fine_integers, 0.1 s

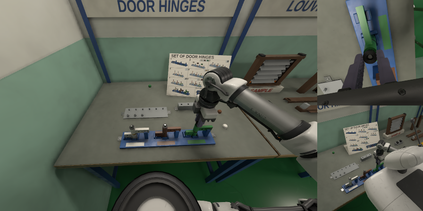R 544 -202 124, 1 -1 -100, -100 1 -1, 23. Base. Camera 252 -4 518, 72 -3 -69, -4 -100 0
54371,-20212,12389,-22098,22318,-220,2250,0,0,0

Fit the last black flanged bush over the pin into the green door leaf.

54370,-20212,11489,-22098,22307,-228,1951,-7,-8,0
